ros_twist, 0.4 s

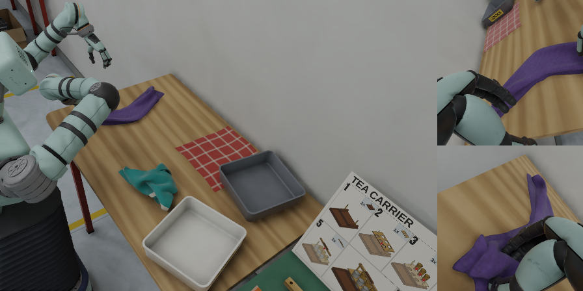R 441 150 835, 1 0 -100, 100 -4 1, 30, tips 12 18 105, 18 61 106, 3 59 105. L 570 274 962, 0 0 -100, -44 90 0, 45, tips 13 -10 105, 18 -68 105, 3 -68 105. Base. Camera 50 -988 1784, 51 52 -68, 77 -63 10

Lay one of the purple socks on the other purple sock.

right_twist: {linear: {x: 0.000, y: 0.000, z: 0.000}, angular: {x: 0.00, y: 0.00, z: 0.00}}
right_gripper: {position: 0.014}
right_thumb: {thumb_x: 0.001, thumb_y: 0.013, thumb_z: -0.002}
right_index: {index_x: 0.000, index_y: -0.012, index_z: -0.001}
right_middle: {middle_x: 0.000, middle_y: -0.013, middle_z: 0.000}
left_twist: {linear: {x: 0.000, y: 0.000, z: 0.000}, angular: {x: 0.00, y: 0.00, z: 0.00}}
left_gripper: {position: 0.045}
left_thumb: {thumb_x: 0.000, thumb_y: 0.000, thumb_z: 0.000}
left_index: {index_x: 0.000, index_y: 0.000, index_z: 0.000}
left_middle: {middle_x: 0.000, middle_y: 0.000, middle_z: 0.000}
cmd_vel: {linear: {x: 0.000, y: 0.000}, angular: {z: 0.000}}
